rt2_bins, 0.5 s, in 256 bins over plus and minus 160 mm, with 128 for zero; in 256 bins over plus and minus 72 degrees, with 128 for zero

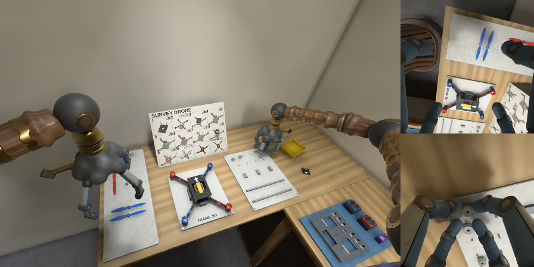R 711 -492 29, 0 0 -100, -51 86 0, 32, tips 0 -26 179, 26 0 179, 0 25 179, -26 0 179. L 495 292 320, 0 0 -100, 54 84 0, 150, tips 0 85 179, 85 0 179, 0 -85 179, -85 0 179. Base. Camera 116 170 852, 68 -28 -68, -33 -94 6

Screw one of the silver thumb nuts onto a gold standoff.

0 128 128 121 128 128 128 221 128 131 128 125 128 128 128 124 128 131 128 128 128 128 128 128 128 128 59 128 128 128 128 128 128 128 128 128 128 128 128 128 128 128
